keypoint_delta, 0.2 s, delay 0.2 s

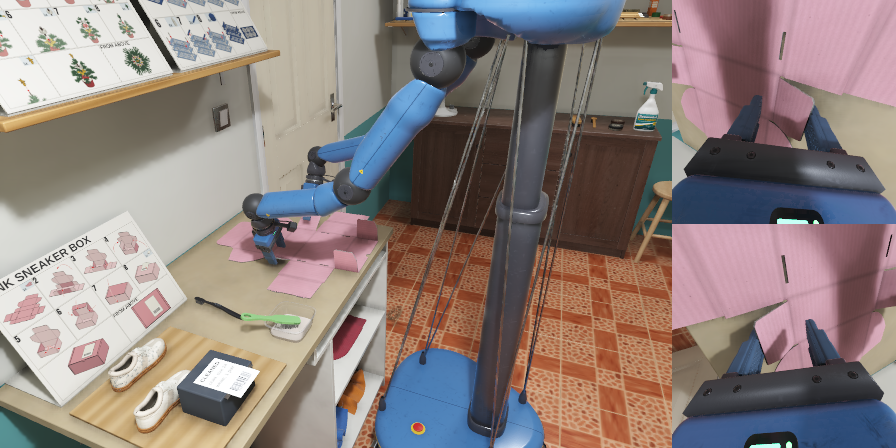R -119 765 1553, -15 91 -38, -33 -41 -85, 58. L -217 765 1301, 15 92 37, -33 40 -85, 59. Base. Camera 807, -1 46 89, 100 3 0

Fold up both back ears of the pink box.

R493476480496491482508508516 L509475519506491518492508482 B500500500
